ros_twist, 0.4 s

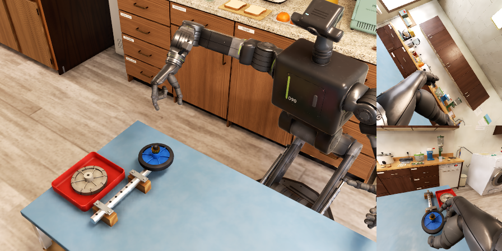R 513 -275 1090, 23 57 -79, 93 -38 0, 44, tips 15 6 124, 15 87 126, 6 43 74, -10 40 66, -21 39 60. L 428 379 1100, 72 -63 28, -61 -77 -17, 96, tips 15 12 123, 21 -106 124, 4 -106 125, -13 -107 122, -28 -104 102. Base. Camera 1192 518 1899, -53 -54 -66, -71 70 0

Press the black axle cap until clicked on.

finished: true
